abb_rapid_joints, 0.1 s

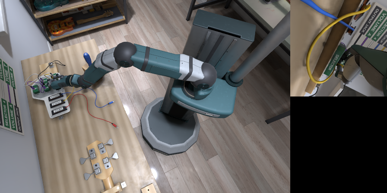R joints 76 70 74 -43 -77, 225 -779 859, -38 -88 -27, 91 -42 7, 0, tips 12 37 105, 19 56 109, 6 45 63. Torso joints 620. Base. Camera 521 -112 1712, -41 -12 -90, -36 93 3
MoveAbsJ [75.9,69.8,73.8,-43.4,-77.1], vmax, fine, tool0;
g_MoveTo 0.0;
Set_thumb [11.9,37.4,105.0];
Set_index [18.6,55.5,108.6];
Set_middle [6.3,45.4,62.6];
Set_torso [620.2];
Set_base [0.0,0.0,0.0];

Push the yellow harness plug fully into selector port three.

MoveAbsJ [76.0,71.1,73.1,-43.1,-77.4], vmax, fine, tool0;
Set_thumb [19.5,54.7,94.3];
Set_index [22.6,36.7,95.3];
Set_middle [6.3,45.0,62.4];
Set_torso [619.4];
